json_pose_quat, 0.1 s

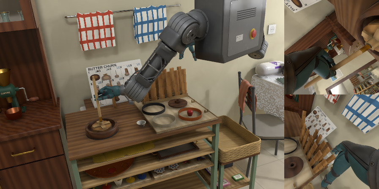R 460 -261 301, -1 0 -100, 99 17 -1, 96, tips 15 -12 123, 21 106 124, 4 106 125, -13 107 122. L 534 421 210, -14 99 0, -99 -14 1, 10, tips 15 -32 124, 24 -58 125, 7 -58 125, -11 -43 56. Base. Camera -652 1014 749, 73 -56 -38, -63 -77 -8
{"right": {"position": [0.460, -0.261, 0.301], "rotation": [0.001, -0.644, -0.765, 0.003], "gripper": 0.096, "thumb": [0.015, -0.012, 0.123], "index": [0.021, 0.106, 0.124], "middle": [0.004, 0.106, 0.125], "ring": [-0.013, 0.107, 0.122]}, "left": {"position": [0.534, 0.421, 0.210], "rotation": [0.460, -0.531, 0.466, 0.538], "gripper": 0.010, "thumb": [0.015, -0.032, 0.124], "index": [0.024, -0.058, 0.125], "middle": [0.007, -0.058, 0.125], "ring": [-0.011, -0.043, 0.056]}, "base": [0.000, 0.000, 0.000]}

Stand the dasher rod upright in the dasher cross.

{"right": {"position": [0.460, -0.260, 0.301]}, "left": {"position": [0.534, 0.421, 0.209], "gripper": 0.000, "thumb": [0.016, -0.051, 0.118], "index": [0.022, -0.050, 0.122], "middle": [0.006, -0.047, 0.120]}}
